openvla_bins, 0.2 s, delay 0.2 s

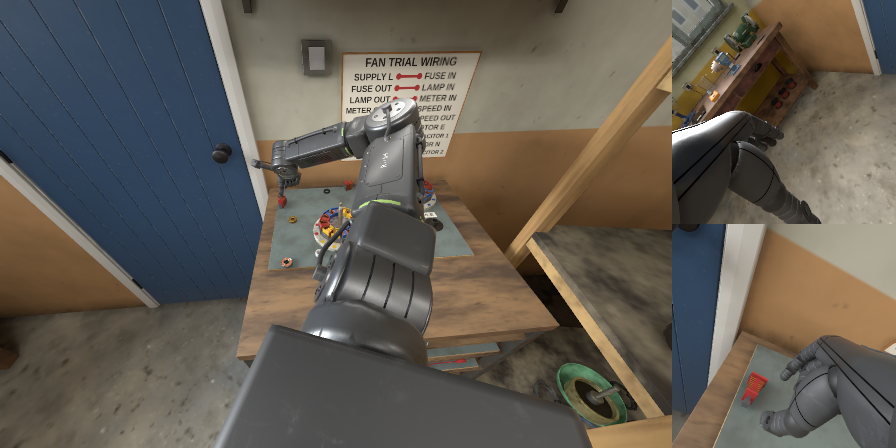R -175 -114 784, -25 69 67, 11 -67 73, 24, tips 12 14 104, 12 65 105, 5 36 62, -8 34 55, -18 32 50. L -505 399 71, 0 73 68, 97 18 -19, 81, tips 13 10 103, 18 -89 104, 3 -90 105, -11 -90 102, -24 -88 86. Base. Head -75 43. Camera 1407, 0 -73 -68

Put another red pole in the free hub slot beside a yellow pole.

127 131 133 128 128 128 78 128 128 128 128 128 128 128 128 128 128 128 128 128 128 128 128 128 128 128 128 128 255 128 128 128 128 128 128 128 128 128 128 128 128 128 128 128 128 128 128 128 128
